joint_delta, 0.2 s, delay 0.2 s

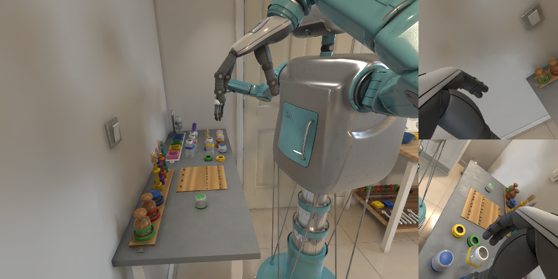R joints -28 60 55 85 101 -102 -80, 251 -571 212, 0 1 -100, 50 87 1, 58, tips 15 10 125, 24 83 126, 7 83 125. L joints 107 53 -56 121 86 -110 63, 396 231 491, 0 0 -100, -100 0 0, 96, tips 15 12 123, 21 -106 124, 4 -106 125. Torso joints 412. Base. Camera 566 651 570, -18 -91 -37, -98 21 -5

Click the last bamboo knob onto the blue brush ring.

R544554354311516548316501t500500500i500500500m499500500 L501500500501500499500500 B500500500
